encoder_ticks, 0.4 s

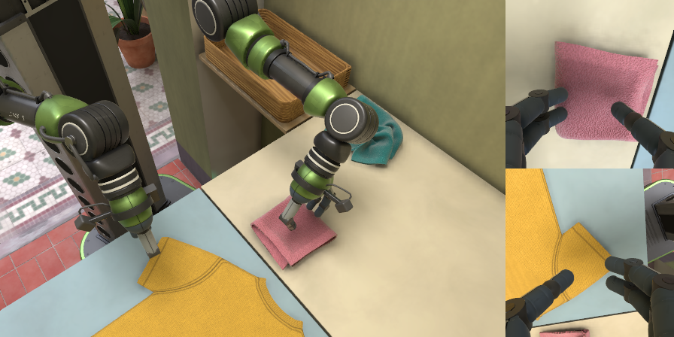R joints -7 -30 128 -23 -64 -144, 331 -228 113, 0 0 -100, -91 42 0, 33, tips 0 -26 145, 12 24 147, -12 24 146. L joints -16 19 69 43 -89 88, 536 0 60, -2 -5 -100, -30 -95 5, 45, tips 0 32 145, 12 -31 146, -12 -31 146. Torso joints 746. Base. Camera 683 -412 776, -33 51 -79, 84 54 0
1966,1702,3506,1791,1319,409,33,0,-26,145,12,24,147,-12,24,146,1861,2268,2831,2537,1031,3047,45,0,32,145,12,-31,146,-12,-31,146,746,0,0,2048

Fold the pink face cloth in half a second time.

1966,1702,3506,1791,1319,409,33,0,-25,145,12,24,146,-12,24,146,1707,2292,2793,2381,1116,3168,42,0,29,145,12,-29,146,-12,-29,147,746,0,0,2048
